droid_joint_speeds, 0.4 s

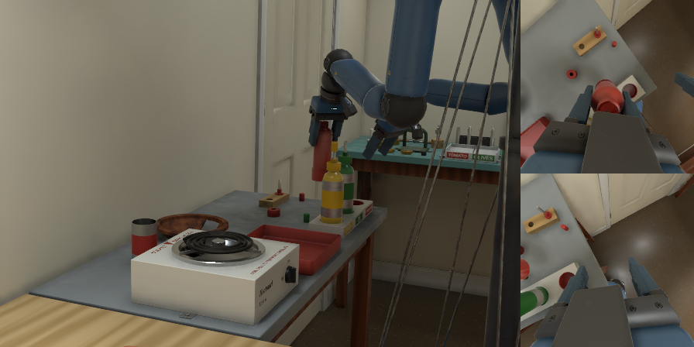R joints -1 -26 119 -4 -63 5, 385 -224 153, 50 -5 -86, -7 -100 2, 76. L joints -32 -1 111 0 -90 -3, 435 -8 209, 28 -18 -94, -57 -82 -1, 51. Torso joints 845. Base. Camera -582 1660 521, 58 -79 -21, -80 -60 2

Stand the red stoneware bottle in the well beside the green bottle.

[0.00, 0.00, 0.00, 0.00, 0.00, 0.00, 0.19, -0.47, -0.05, -0.28, -0.01, 0.33, 0.08, 0.54, 0.000, 0.000, 0.000, 0.000]
